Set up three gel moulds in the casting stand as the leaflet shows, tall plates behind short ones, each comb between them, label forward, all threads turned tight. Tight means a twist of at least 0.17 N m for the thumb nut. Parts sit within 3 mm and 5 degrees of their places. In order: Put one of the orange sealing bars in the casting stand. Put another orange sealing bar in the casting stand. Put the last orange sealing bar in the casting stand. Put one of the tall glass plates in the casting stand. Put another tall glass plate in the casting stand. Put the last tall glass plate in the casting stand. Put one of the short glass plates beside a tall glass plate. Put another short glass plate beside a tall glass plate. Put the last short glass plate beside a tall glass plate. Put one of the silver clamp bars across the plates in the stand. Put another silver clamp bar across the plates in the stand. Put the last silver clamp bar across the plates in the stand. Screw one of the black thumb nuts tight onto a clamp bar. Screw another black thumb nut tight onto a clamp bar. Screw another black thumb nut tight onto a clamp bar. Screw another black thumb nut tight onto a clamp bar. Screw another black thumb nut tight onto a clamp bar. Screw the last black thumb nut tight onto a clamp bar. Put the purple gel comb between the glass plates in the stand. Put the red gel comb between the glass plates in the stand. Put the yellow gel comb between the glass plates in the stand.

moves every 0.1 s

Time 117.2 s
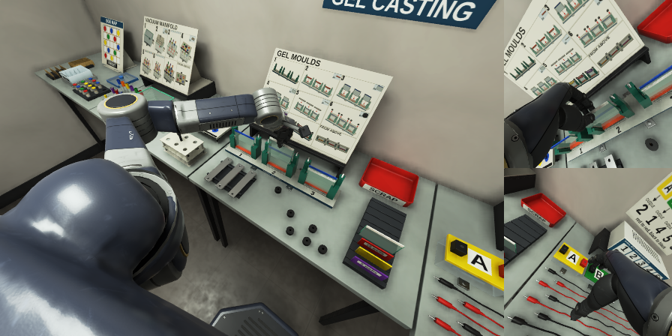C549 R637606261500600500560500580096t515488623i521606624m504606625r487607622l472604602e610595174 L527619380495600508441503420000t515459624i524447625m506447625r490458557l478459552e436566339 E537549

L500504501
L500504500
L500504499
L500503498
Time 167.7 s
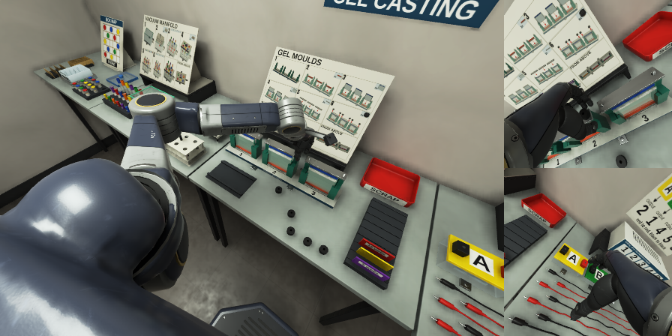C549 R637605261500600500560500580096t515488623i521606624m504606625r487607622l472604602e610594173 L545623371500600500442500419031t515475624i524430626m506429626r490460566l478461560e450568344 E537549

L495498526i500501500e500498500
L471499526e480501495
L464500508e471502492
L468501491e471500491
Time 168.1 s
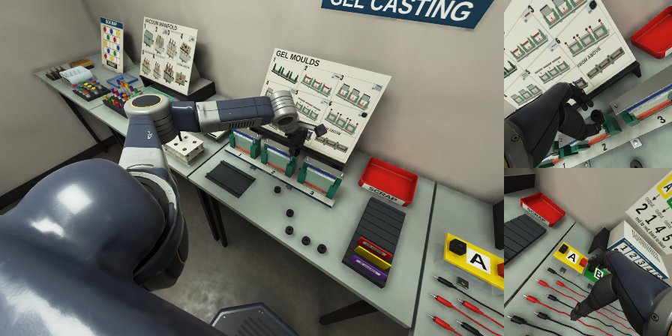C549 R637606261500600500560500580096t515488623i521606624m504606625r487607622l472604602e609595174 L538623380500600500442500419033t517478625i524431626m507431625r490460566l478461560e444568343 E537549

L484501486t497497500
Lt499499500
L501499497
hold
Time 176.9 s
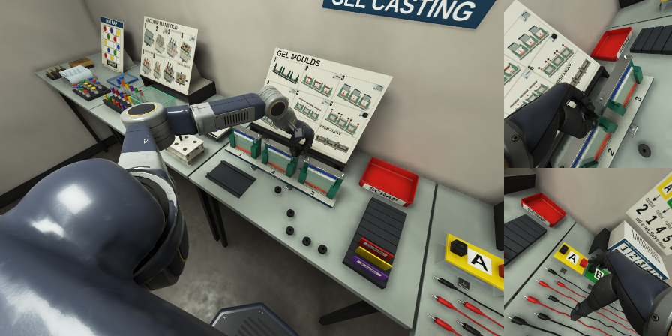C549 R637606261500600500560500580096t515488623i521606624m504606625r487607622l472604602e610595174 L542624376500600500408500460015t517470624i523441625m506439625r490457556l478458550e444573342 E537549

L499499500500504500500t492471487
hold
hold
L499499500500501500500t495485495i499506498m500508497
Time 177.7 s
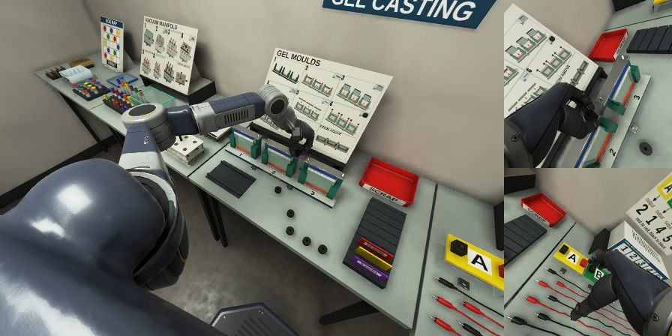C549 R637606261500600500560500580096t515488623i521606624m504606625r487607622l472604602e610595174 L542624376500600500407500464020t518473624i523439625m505437625r490457556l478458550e444573342 E537549

Lt498507500i500490500m500492500r500501502l500501501
Lt497507500r500503503l501502505
Lt498503500m501495500r500501505l500501504
Lt499500500r500501503l500500504
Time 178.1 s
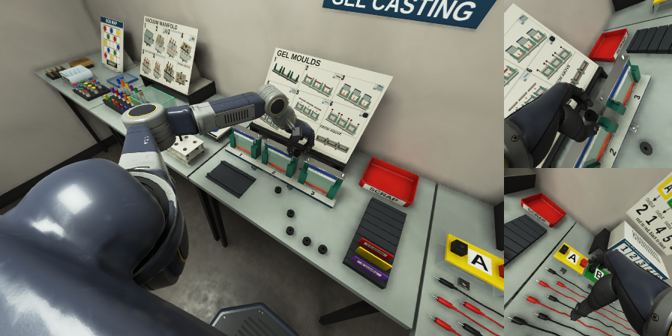C549 R637606261500600500560500580096t515488623i521606624m504606625r487607622l472604602e610595174 L542624376500600500407500464035t516479624i523430625m506429625r490459560l478460555e444573342 E537549

Lr500500502l501501504
Lr500500502
L499499499r500500502l501501503
L499498499r500500502
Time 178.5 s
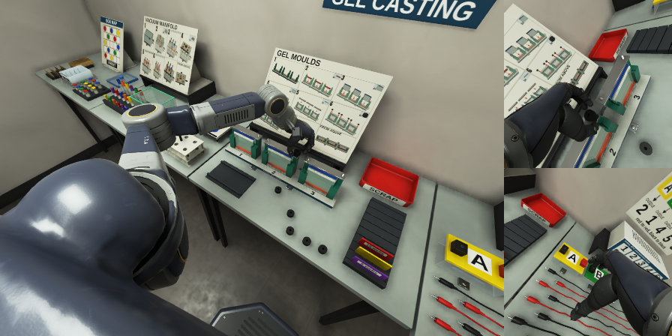C549 R637606261500600500560500580096t515488623i521606624m504606625r487607622l472604602e610595174 L542624376500600500407500464034t516478624i523429625m506429625r490459563l479461559e444573342 E537549

Lr500500502
L499494499r500500502
L499487499r500500502
L500484492500498499500e498488501
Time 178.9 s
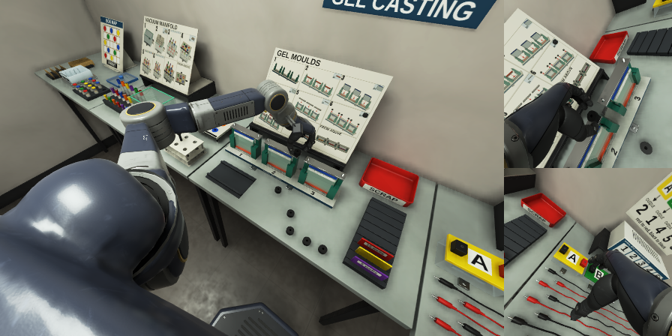C549 R637606261500600500560500580096t515488623i521606624m504606625r487607622l472604602e610595174 L542620375500600500407500464034t516478624i523429625m506429625r490459565l479461559e444572342 E537549

L500486479500495499500
L497495465501490500500
L494507453501485499500
L491520449501481499500
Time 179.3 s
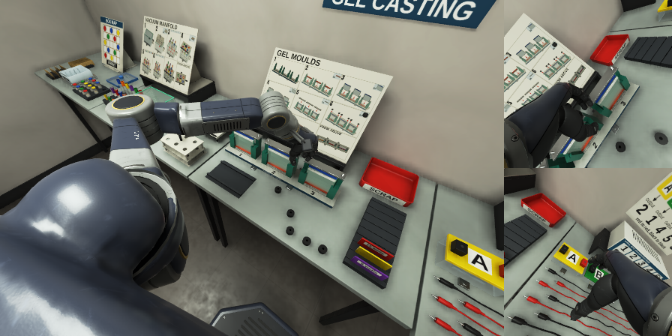C549 R637605261500600500560500580096t515488623i521606624m504606625r487607622l472604602e610595174 L540620359501600501415502448034t516478624i523429625m506429625r490459566l479461559e439567341 E537549

L489531451501479499500
L488537455501479498500
L488538458501481498500
L489532464501484498500
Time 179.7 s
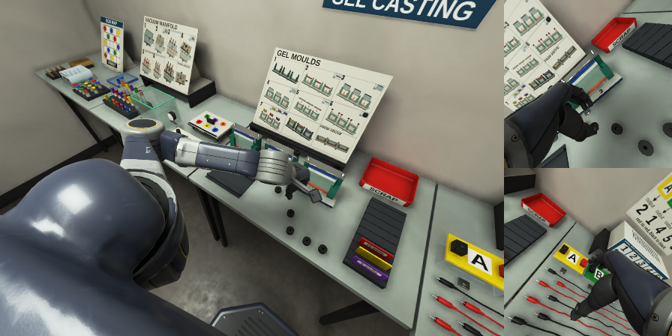C549 R637605261500600500560500580096t515488623i521606624m504606625r487607622l472604602e610595174 L536636339503600503434504425034t516478624i523429625m506429625r490459566l479461559e439580338 E537549

L492522471501489499500
L495513481501494500500
hold
L499501499
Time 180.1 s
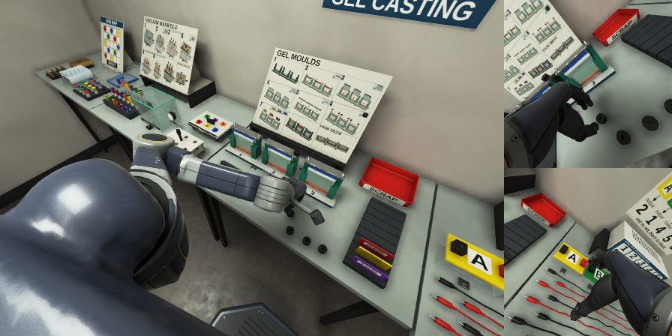C549 R637606261500600500560500580096t515488623i521606624m504606625r487607622l472604602e610595174 L534641333503600504440505420034t516478624i523429625m506429625r490459566l479461559e442589337 E537549

hold
hold
L500509499499499500500e502502500
L500519498499498500500e503507498
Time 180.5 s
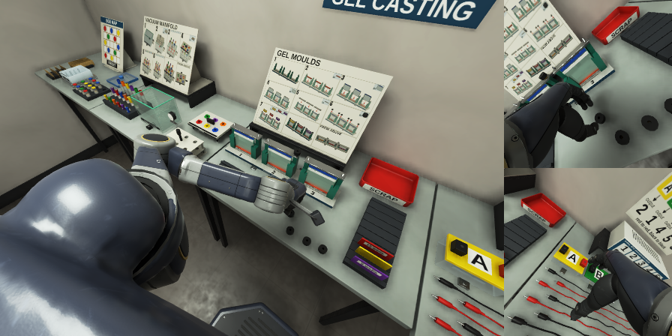C549 R637606261500600500560500580096t515488623i521606624m504606625r487607622l472604602e610595174 L534644332503600503441504420034t516478624i523429625m506429625r490459566l479461559e442589337 E537549

L500522498
L499520499t499496500i500504500m500503500
L499516500i500505500m500504500
L499511500t500496500i500505500m500504500
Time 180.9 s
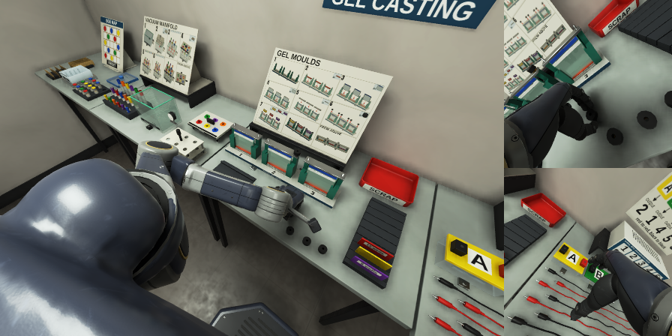C549 R637606261500600500560500580096t515488623i521606624m504606625r487607622l472604602e610595174 L534652332503600503441504419028t515475624i523433625m506432625r490459566l479461559e442594335 E537549

Lt500496500i500505500m500504500
Li500505500m500504500
L499502500t500497500i500505500m500504500
Lt500496500i500505500m500504500
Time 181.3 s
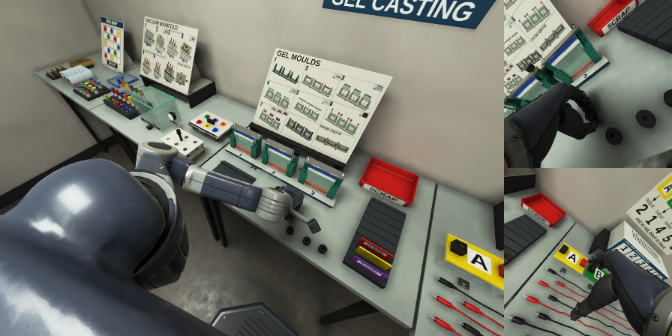C549 R638606261500600500560500580096t515488623i521606624m504606625r487607622l472604602e610595174 L534653332503600503441504419021t514474624i524438626m506437625r490459566l479461559e443594335 E537549

Lt501500500i500501500m500504500
Lm500504500
Li500499499m500505500
Lt501495499i500504499m500501499
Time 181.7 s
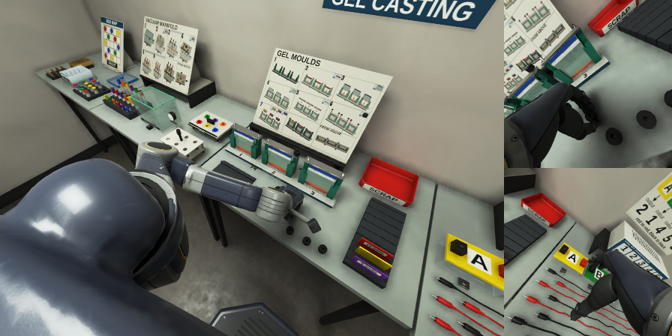C549 R638606261500600500560500580096t515488623i521606624m504606625r487607622l472604602e610595174 L534653332503600503441504419020t515474624i524439625m506440626r490459566l479461559e442594335 E537549

L499501500t501488497i499507498m500502498r500500498l500500498
L499495501t501482496i499509498m499505497r500500497
L498488504r500500497l501500497
L494484513t502485496m500506497r500500497e492484504
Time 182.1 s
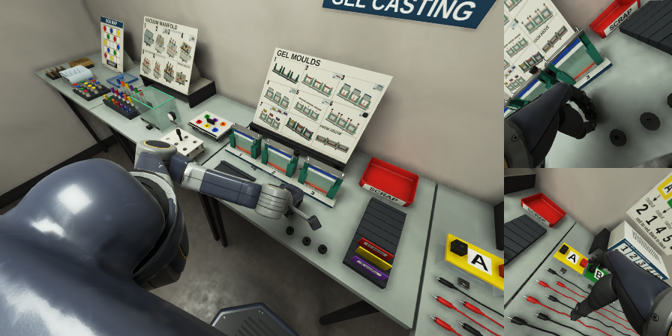C549 R637606261500600500560500580096t515488623i521606624m504606625r487607622l472604602e610595174 L534650334503600503441504419017t514471624i524440626m506439625r490460563l479461557e442593335 E537549

L489482525i498509497r500500497l501499498
L484478537r500500497l501499498
L482474546r500500497l500500498
L481471549m499506498l500500498e478465498
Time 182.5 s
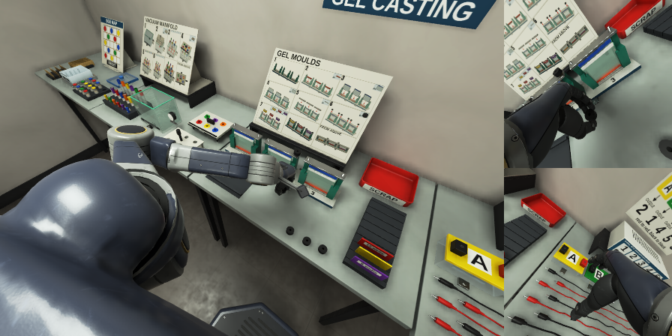C549 R637606261500600500560500580096t515488623i521606624m504606625r487607622l472604602e610595174 L527640351503600503441504419017t514472624i524440626m507439624r490460559l479460554e433582335 E537549

L481470549r500499497l500500498
L481468548500500500500
L482468548l500499498
L482468548
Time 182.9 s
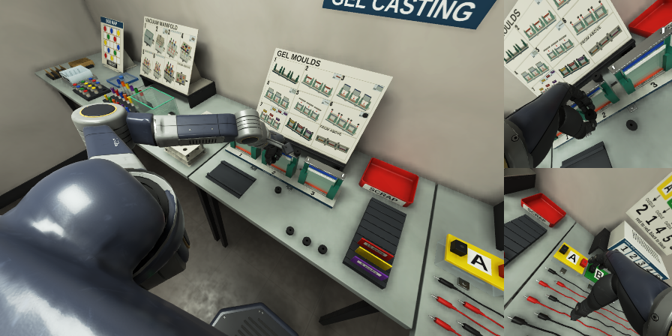C549 R637606261500600500560500580096t515488623i521606624m504606625r487607622l472604602e610595174 L519626373502600503441504419017t514471624i524440626m506440625r490459557l479459552e426568333 E537549

L481471548500499500500r499499499l500499499e498477500
L480480549
L480490549500500500500
L483497540
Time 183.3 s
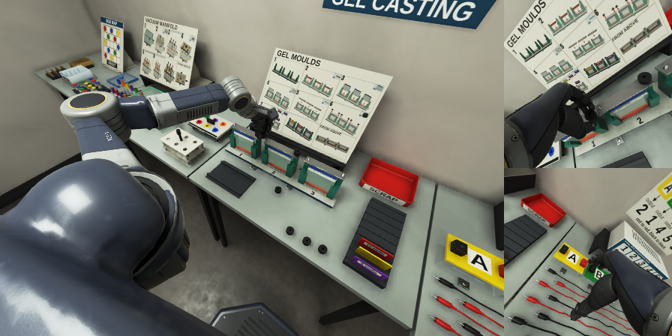C549 R637606261500600500560500580096t515488623i521606624m504606625r487607622l472604602e610595174 L510619395502600503442503419017t514471624i524440626m506440625r490458556l478459551e425562333 E537549

L488499528
L494500514
hold
hold
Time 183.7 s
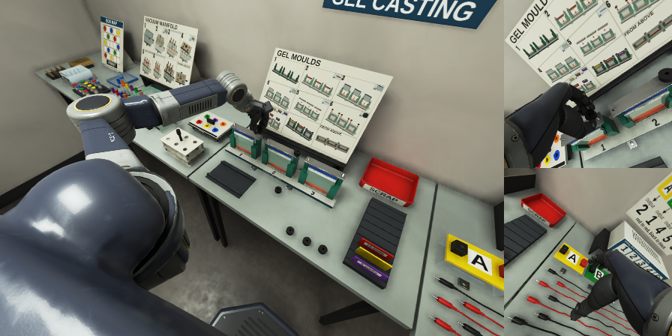C549 R637606261500600500560500580096t515488623i521606624m504606625r487607622l472604602e610595174 L508619400502600503442504419017t514471624i524440626m506440625r490458556l478459551e426564334 E537549

hold
hold
hold
L499501499499500499500
L498503499498500498500i498510496r500499500l500499500
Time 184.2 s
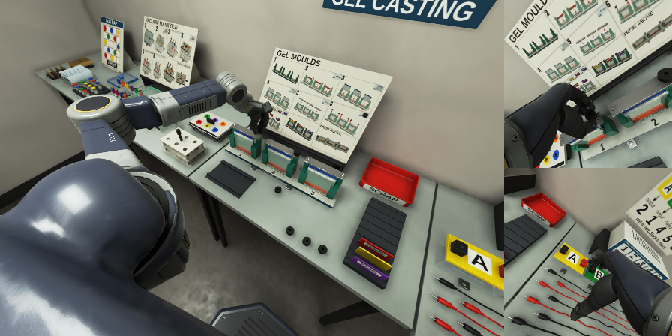C549 R637606261500600500560500580096t515488623i521606624m504606625r487607622l472604602e610595174 L508619400503600502442503419017t514471624i524440626m506440625r490458556l478459551e426564334 E537549

L497504499498500497500
L498504499499500497500
L499505499e500501500
L500505499
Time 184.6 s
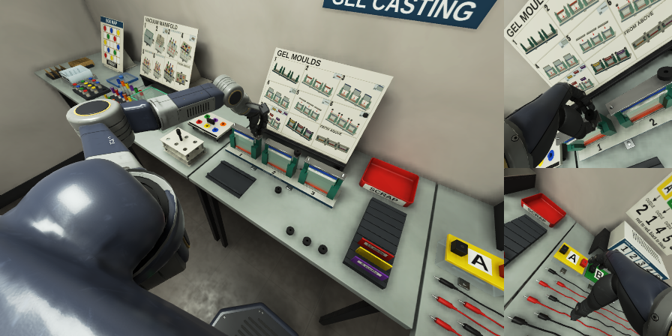C549 R637606261500600500560500580096t515488623i521606624m504606625r487607622l472604602e610595174 L508621400506600501442504419017t514472624i524441625m506440625r490457556l478458551e425566333 E537549

L500505499
L500507499
L500499499
hold
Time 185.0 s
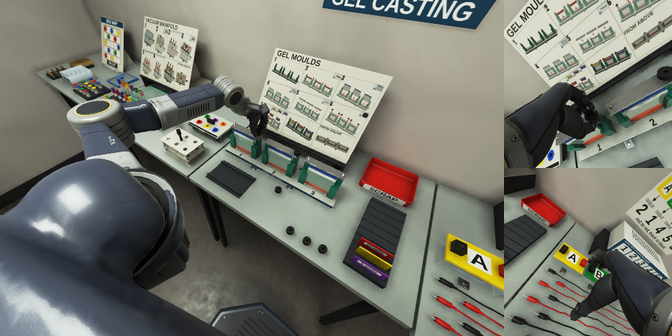C549 R638606261500600500560500580096t515488623i521606624m504606625r487607622l472604602e610595174 L508621401506600501442504419017t514472624i524441625m506440624r490457556l478458551e426566333 E537549

hold
hold
hold
hold
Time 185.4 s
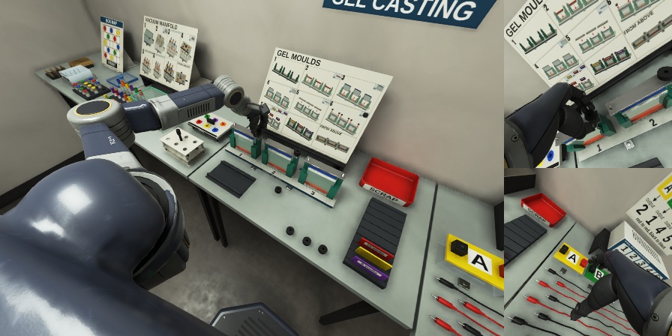C549 R637605261500600500560500580096t515488623i521606624m504606625r487607622l472604602e610595174 L508622400506600501442504419017t514472624i524441625m506440625r490457556l478458551e425566333 E537549

hold
L500497498499500502500
L501495498499500504500
L501497499500500504500
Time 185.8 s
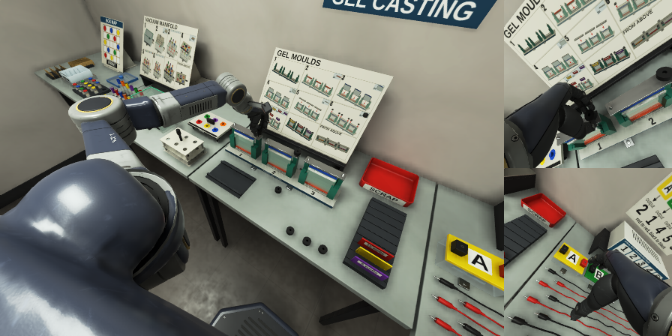C549 R637605261500600500560500580096t515488623i521606624m504606625r487607622l472604602e610595174 L508621400503600500442501419017t514472624i524441625m506440625r490457556l478458551e427565334 E537549

L500501499
L499504499
L499506499
L499506499
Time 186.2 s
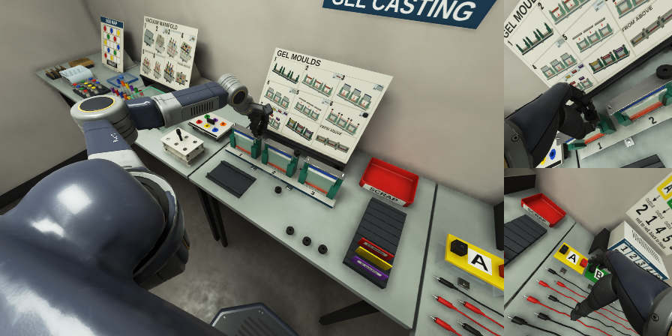C549 R637605261500600500560500580096t515488623i521606624m504606625r487607622l472604602e610595174 L508622400502600500442501419017t514472624i524441625m506440624r490457556l478458551e427565335 E537549

L499499499
Lt504484496m500504499
hold
hold
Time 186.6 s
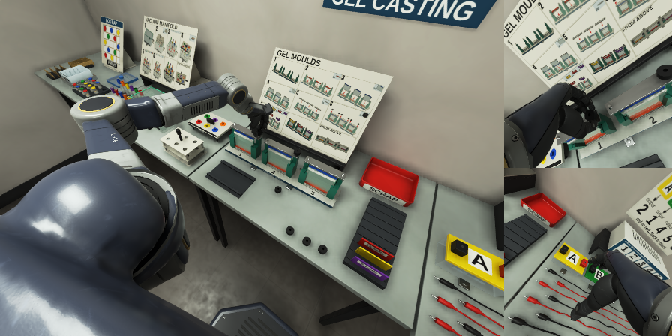C549 R637606261500600500560500580096t515488623i521606624m504606625r487607622l472604602e610595174 L508621400501600500442501419017t515472624i524441625m506440625r490457556l478458551e427565334 E537549

hold
hold
hold
L500501499
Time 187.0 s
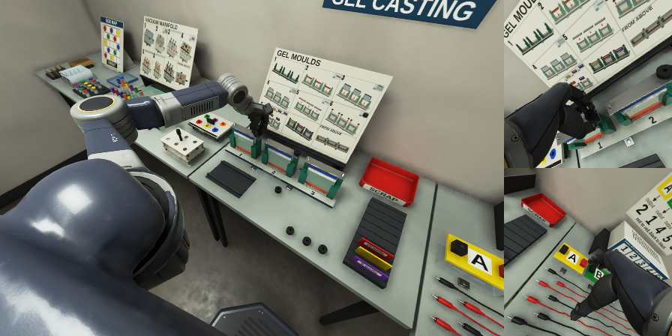C549 R637605261500600500560500580096t515488623i521606624m504606625r487607622l472604602e610595174 L508621400501600500442501419017t515472624i524441625m506440625r490457556l478458551e427565335 E537549

hold
L499501499
L499502500
L500501499
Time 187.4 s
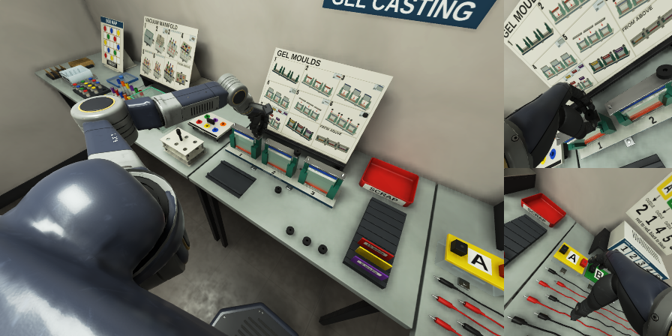C549 R637606261500600500560500580096t515488623i521606624m504606625r487607622l472604602e610595174 L508622400502600500442501419017t515472624i524441625m506440625r490457556l478458551e427565335 E537549

L500500499
hold
L500499499t502485496i498510497
L499498498
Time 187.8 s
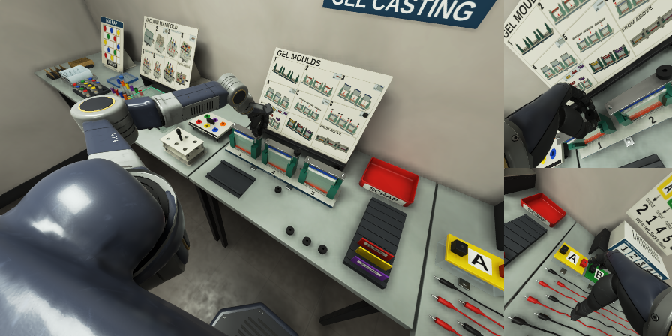C549 R637606261500600500560500580096t515488623i521606624m504606625r487607622l472604602e610595174 L508621400501600500442501419017t515472624i524440625m506440625r490457556l478458551e427565335 E537549

hold
L498499500
L498498501
hold
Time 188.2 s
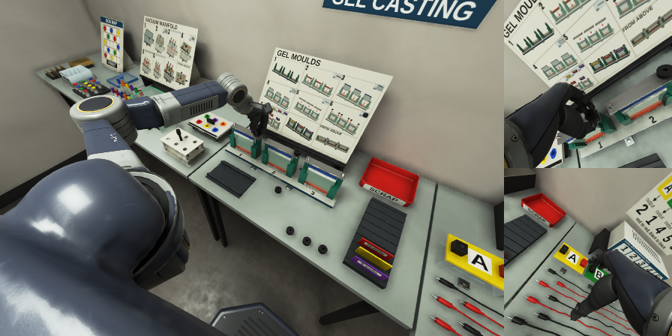C549 R637605261500600500560500580096t515488623i521606624m504606625r487607622l472604602e610595174 L508621400501600500442501419017t515472624i524440625m506440625r490457556l478458551e427565334 E537549

L499500499
L500501499
L500502499
L499502499
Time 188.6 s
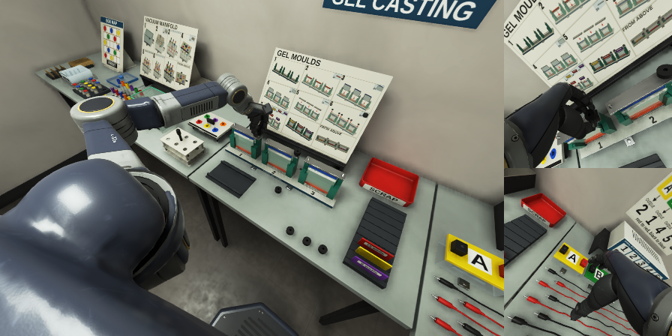C549 R637605261500600500560500580096t515488623i521606624m504606625r487607622l472604602e610595174 L508621400502600500442501419017t515472624i524441625m506440625r490457556l478458551e427565334 E537549

L499502499
L500502499
L500501499
L500500500
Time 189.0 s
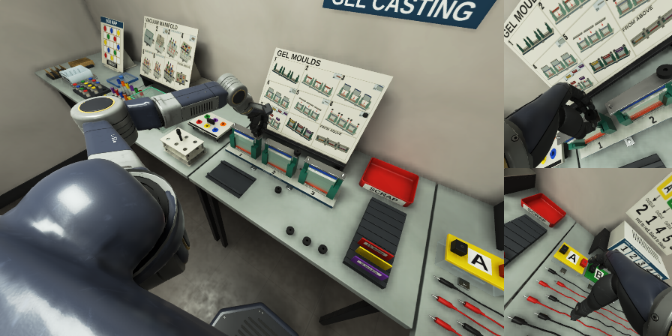C549 R638606261500600500560500580096t515488623i521606624m504606625r487607622l472604602e610595174 L508621400502600500442501419017t514472624i524441625m506440625r490457556l478458551e427565335 E537549

hold
L501499500
L502499499
hold
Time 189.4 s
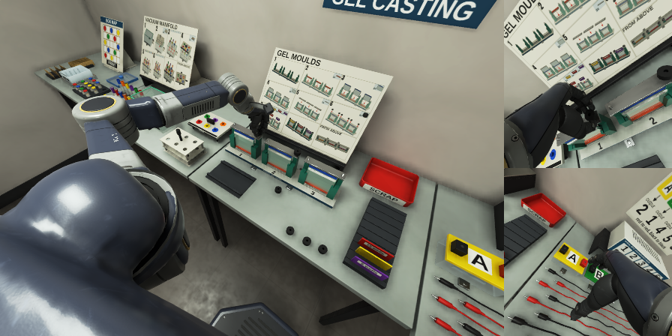C549 R637606261500600500560500580096t515488623i521606624m504606625r487607622l472604602e610595174 L509621400501600500442501419017t514472624i524441625m506440625r490457556l478458551e428565335 E537549

L500498498
L500498497
hold
L500501499
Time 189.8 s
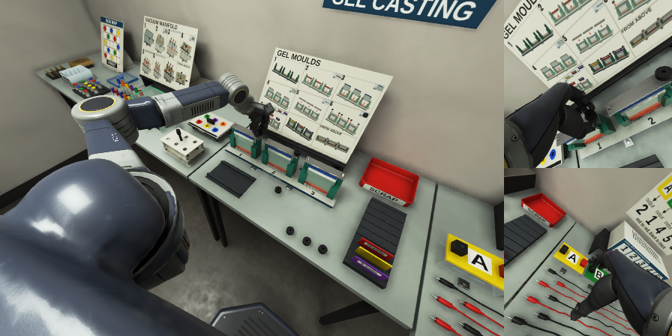C549 R637605261500600500560500580096t515488623i521606624m504606625r487607622l472604602e610595174 L509621400501600500442501419017t514472624i524441625m506440625r490457556l478458551e428565335 E537549

hold
L499502499
L499502499
L499502500t501485496i498511496m501504498
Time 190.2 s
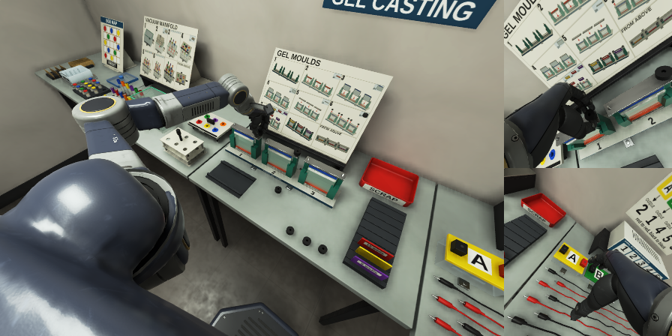C549 R637606261500600500560500580096t515488623i521606624m504606625r487607622l472604602e610595174 L509622400502600500442501419017t514472624i524441625m506440625r490457556l478458551e428565335 E537549

L498502500
L498503499
hold
hold
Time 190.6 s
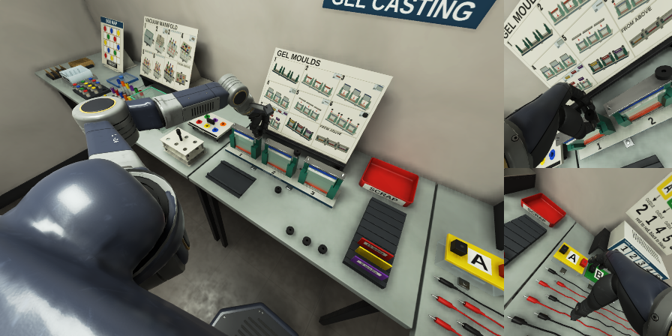C549 R637606261500600500560500580096t515488623i521606624m504606625r487607622l472604602e610595174 L509622400502600500442501419017t514472624i524441625m507440624r490457556l478458551e427566335 E537549

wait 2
L499502499
hold
Lt503485496m499504499
L498502500
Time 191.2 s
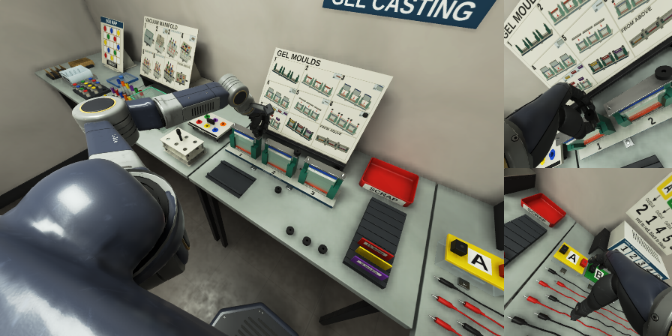C549 R637606261500600500560500580096t515488623i521606624m504606625r487607622l472604602e610595174 L509622400502600500442501419017t514472624i524441625m507440625r490457556l478458551e428565335 E537549

L497501500
L497500498
hold
L498500499
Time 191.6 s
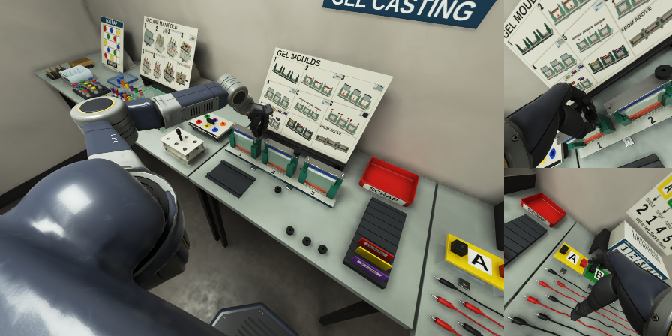C549 R637606261500600500560500580096t515488623i521606624m504606625r487607622l472604602e610595174 L508621399502600500442501419017t514472624i524441625m506440625r490457556l478458551e427565334 E537549

L497499499
hold
L498498499t504489498i498508498m500503499
L499499499t504490498i498507498
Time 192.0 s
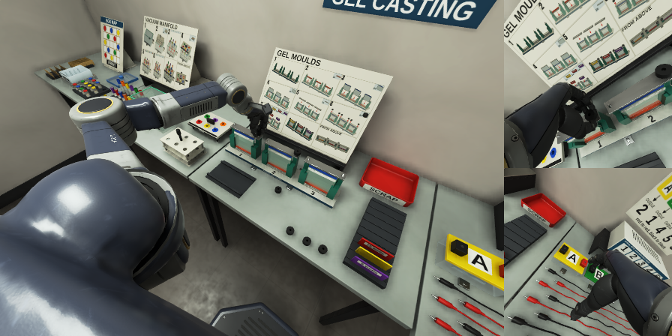C549 R637605261500600500560500580096t515488623i521606624m504606625r487607622l472604602e610595174 L508621399501600500442501419017t515472624i524440626m506439625r490457556l478458551e427565334 E537549

L500500499
L500502499i498508497
hold
L500502499t501488497
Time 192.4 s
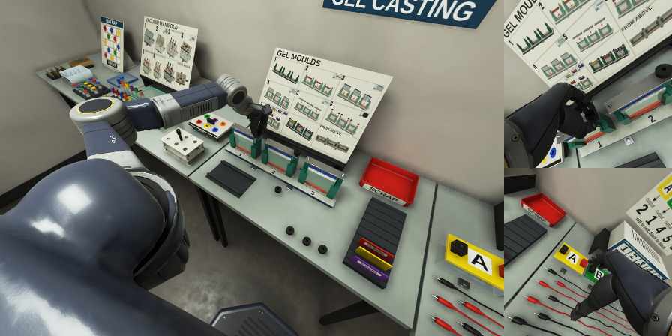C549 R637605261500600500560500580096t515488623i521606624m504606625r487607622l472604602e610595174 L508621400502600500442501419017t515473624i524441625m506440625r490457556l478458551e427566334 E537549

Lt501486497i498509497
L500501500t502485496m500504499
L499500501t502484496i498510497
hold
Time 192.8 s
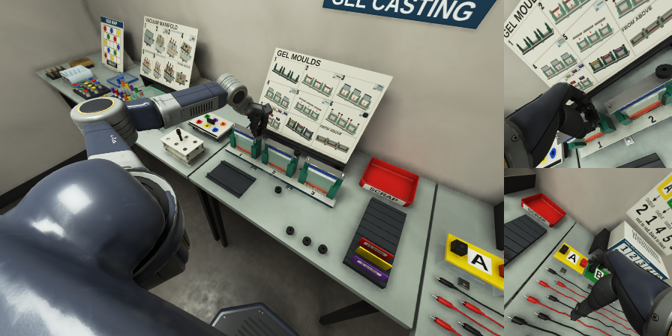C549 R637606261500600500560500580096t515488623i521606624m504606625r487607622l472604602e610595174 L508621400502600500442501419017t514472624i523441626m506440625r490457556l478458551e427566334 E537549

L499500501m500504498
L499499501
L498499501
L499498500
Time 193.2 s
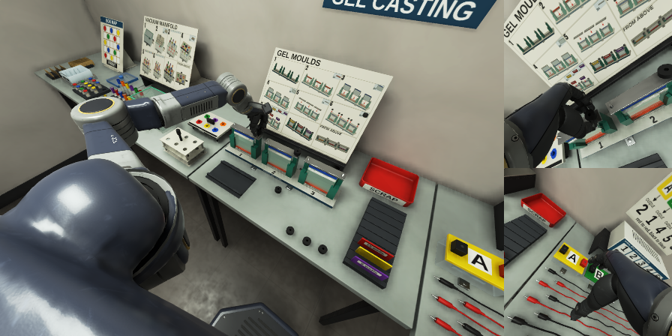C549 R637606261500600500560500580096t515488623i521606624m504606625r487607622l472604602e610595174 L508621400501600500442501419017t514472624i523440626m506440625r490457556l478458551e427566334 E537549

L500498500
L501500499
L500501499
L500502499
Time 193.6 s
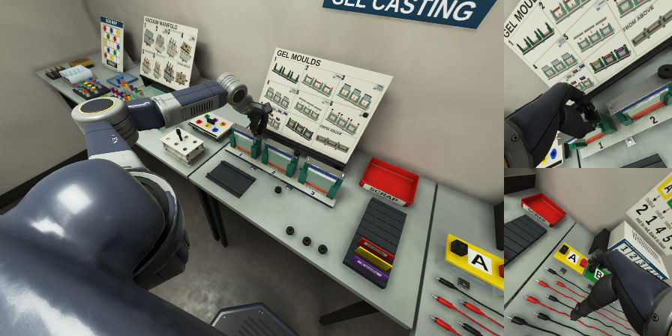C549 R637605261500600500560500580096t515488623i521606624m504606625r487607622l472604602e610595174 L508621400502600500442501419017t514472624i523440626m506440625r490457556l478458551e427566334 E537549

L499502499
L499502499
L500502499
hold
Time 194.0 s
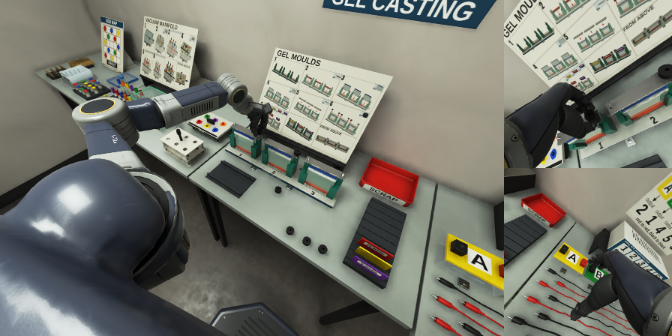C549 R637606261500600500560500580096t515488623i521606624m504606625r487607622l472604602e610595174 L508621401502600500442501419017t514472624i523441626m506440625r490457556l478458551e427566335 E537549

L501500499
hold
L501500499
L502499499
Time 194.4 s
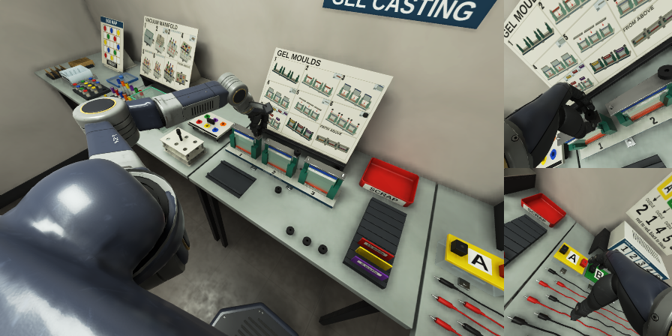C549 R638606261500600500560500580096t515488623i521606624m504606625r487607622l472604602e610595174 L509621400501600500442501419017t514472624i523440626m506440625r490457556l478458551e428566335 E537549

hold
L501498498
hold
hold
